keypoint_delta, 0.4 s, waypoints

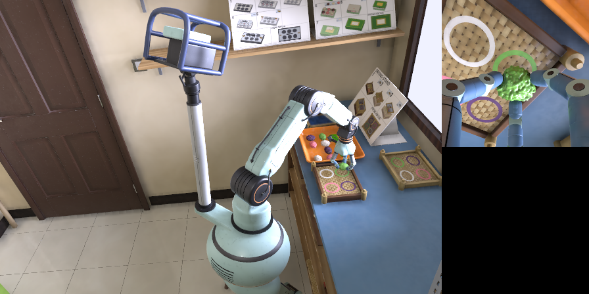R 448 1109 1279, 0 100 1, 100 0 8, 38, tips 0 -26 146, 25 14 146, -23 13 146. Base. Camera 1181, -8 58 81, 99 14 0

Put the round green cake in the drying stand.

R500507501515500500485500498t500502499i498499499m503499499 B500500500
